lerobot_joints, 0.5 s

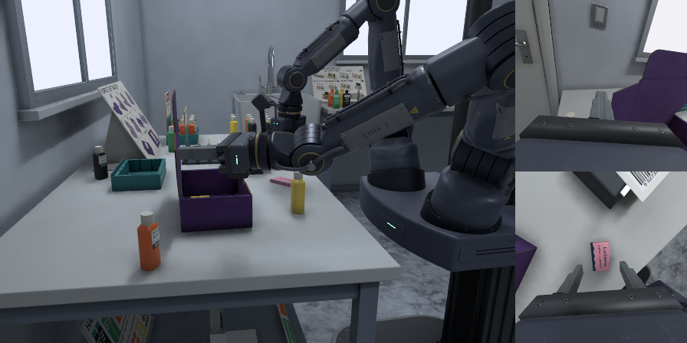R joints -60 23 -59 118 -5 48 57, 378 -198 76, 4 -5 -100, -77 -63 0, 69. L joints 38 39 42 105 -28 -30 -22, 661 187 190, 94 -35 -6, -35 -94 3, 0. Torso joints 395. Base. Camera 663 909 353, -17 -95 -27, -98 18 0
{"right_j1.pos": -59.6, "right_j2.pos": 22.6, "right_j3.pos": -58.5, "right_j4.pos": 118.3, "right_j5.pos": -5.1, "right_j6.pos": 48.2, "right_j7.pos": 56.9, "right_grip.pos": 63, "left_j1.pos": 37.8, "left_j2.pos": 39.4, "left_j3.pos": 42.4, "left_j4.pos": 104.6, "left_j5.pos": -28.3, "left_j6.pos": -30.3, "left_j7.pos": -22.2, "left_grip.pos": 0, "t1.pos": 394.8, "forward.pos": 0.0, "left.pos": 0.0, "turn_left.pos": 0.0}

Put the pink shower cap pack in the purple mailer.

{"right_j1.pos": -57.6, "right_j2.pos": 24.6, "right_j3.pos": -57.3, "right_j4.pos": 119.3, "right_j5.pos": -4.0, "right_j6.pos": 45.7, "right_j7.pos": 56.2, "right_grip.pos": 63, "left_j1.pos": 37.8, "left_j2.pos": 39.4, "left_j3.pos": 42.4, "left_j4.pos": 104.7, "left_j5.pos": -28.3, "left_j6.pos": -30.4, "left_j7.pos": -22.3, "left_grip.pos": 0, "t1.pos": 394.8, "forward.pos": 0.1, "left.pos": 0.1, "turn_left.pos": 0.0}
